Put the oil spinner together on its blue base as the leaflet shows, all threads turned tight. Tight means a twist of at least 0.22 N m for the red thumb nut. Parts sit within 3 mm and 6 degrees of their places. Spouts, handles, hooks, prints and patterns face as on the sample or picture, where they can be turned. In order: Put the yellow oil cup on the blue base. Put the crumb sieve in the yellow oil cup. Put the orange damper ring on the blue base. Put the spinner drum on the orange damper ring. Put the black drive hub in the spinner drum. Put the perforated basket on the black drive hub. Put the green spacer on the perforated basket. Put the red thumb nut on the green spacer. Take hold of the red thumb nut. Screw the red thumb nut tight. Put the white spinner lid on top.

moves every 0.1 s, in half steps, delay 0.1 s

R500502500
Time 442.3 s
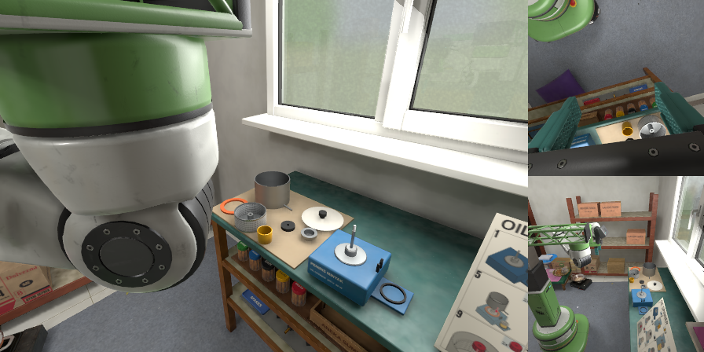C526 R437554367496600501438497578094e387504303

R500498500
R500490500e500484500
R500478500e500470500
R500466500e500458500
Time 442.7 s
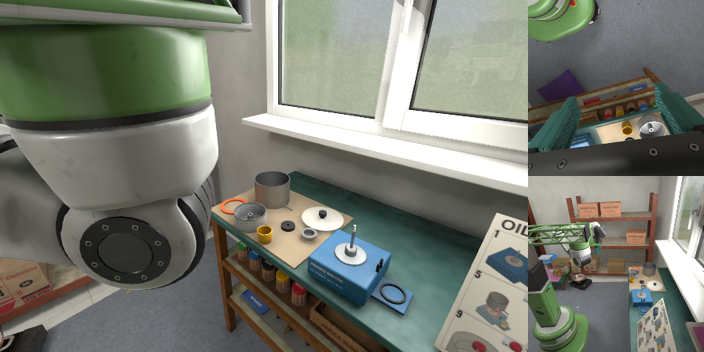C526 R437552367496600501438497578094e387503303

R500456500e502452500
R500446498e502448498
R500448498e502450498
R500452500e502452500
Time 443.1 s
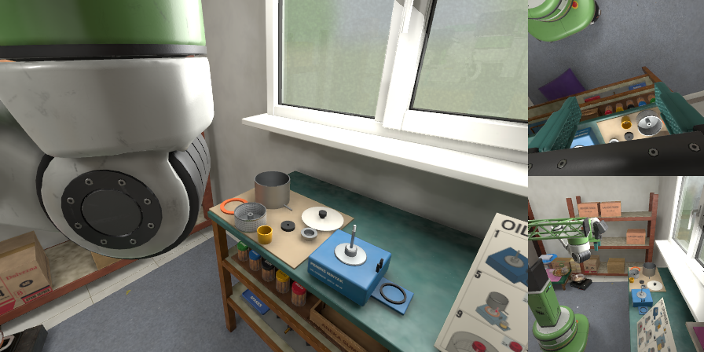C526 R436541367496600501438497578094e387493303

R500460500e502454500
R500462500e500456500
R500458500e500454500
R502458500e502452500
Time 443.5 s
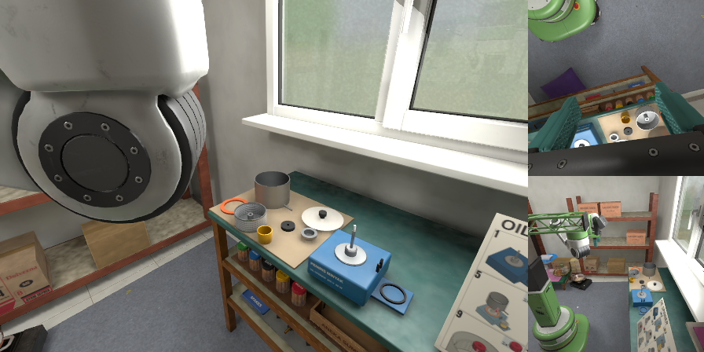C526 R436532367496600501438497578094e387484303

R502460500e502456500
R500466500e500460500
R500462500e500458500
R500462500e500456500
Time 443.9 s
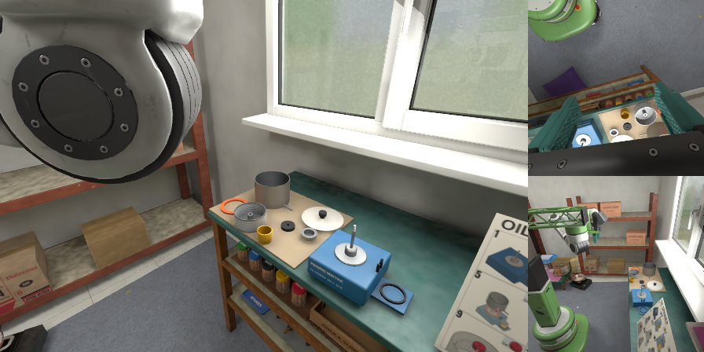C526 R437523367496600501438497578094e387475303

R500460500e500454500
R500464500e500456500
R500472498e500460500
R500486498e500476500
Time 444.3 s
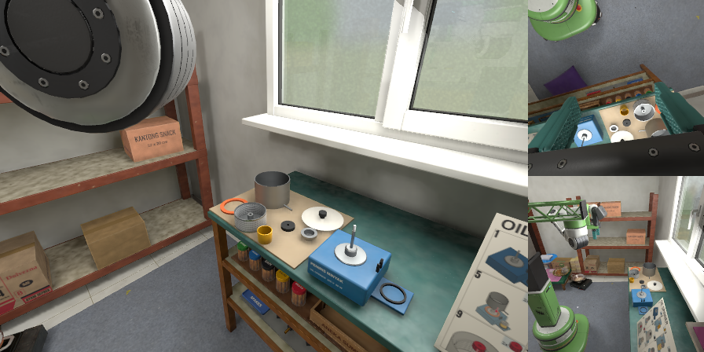C526 R437514367496600501438497578094e387466303

hold
hold
hold
R500500500
hold
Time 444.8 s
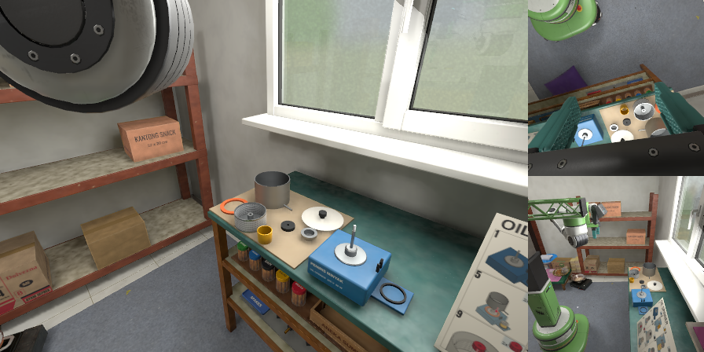C526 R437513367496600501438497578094e387463303

B501502500
B506508500
B513518500
B520528500
B526536499
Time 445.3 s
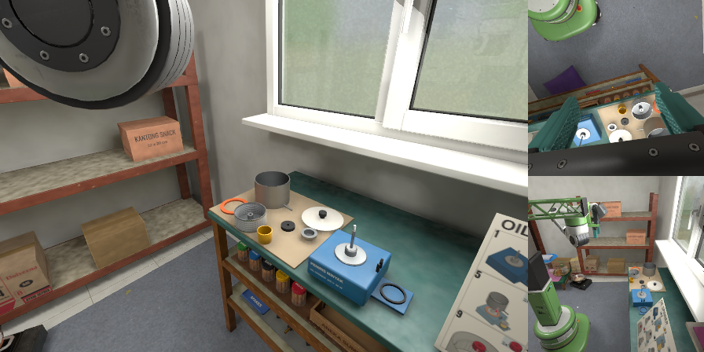C526 R436513371496600501438497578094e386463307

B531542499
R500502502 B534547500
B536550500
B537551499
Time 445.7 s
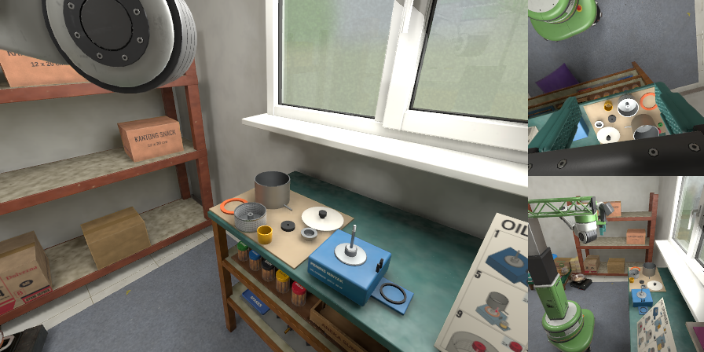C526 R431513393496600501438497578094e381463329

B536550499
B533547500
B530542500
B525534500
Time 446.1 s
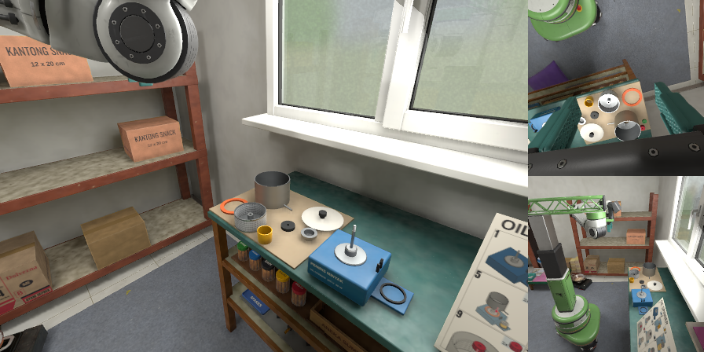C526 R425513420496600501438497578094e375463356

B519526500
B512516500
B505507500
hold
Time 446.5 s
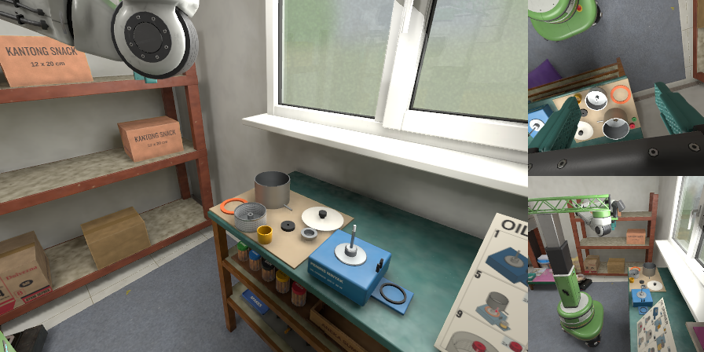C526 R422513434496600500438497578094e372463370

hold
hold
hold
hold
R464514504500496502500
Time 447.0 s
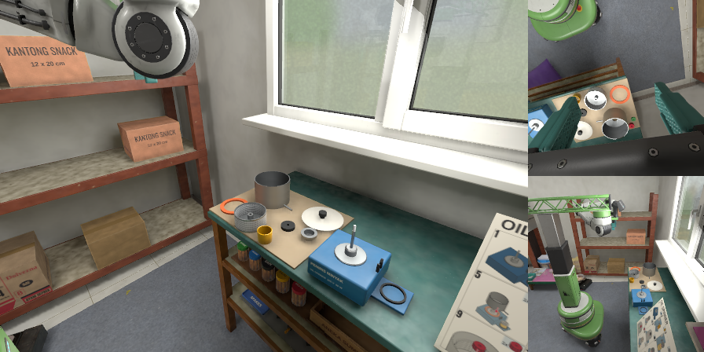C526 R422513434496600501438497578094e372463371

R428526508502492504500
R404532510506488506500e493530446
R395534512510488507471e497528444
R387538515513490511500e499528450
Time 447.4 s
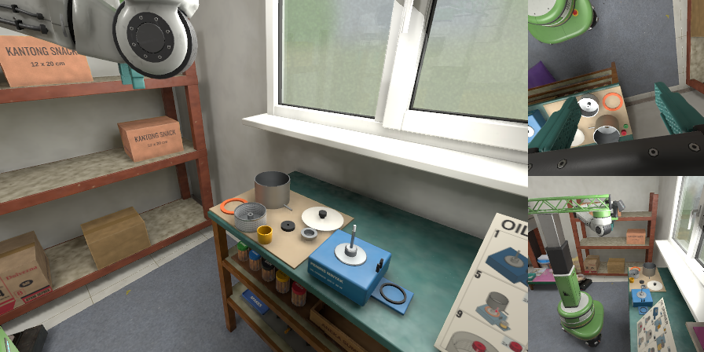C526 R409517436493600502434494575094e370468364

R387538517515492515500e499528454
R387540519515496519500e500528460
R387540519517498521500e502528464
R389542521517500521500e502530468
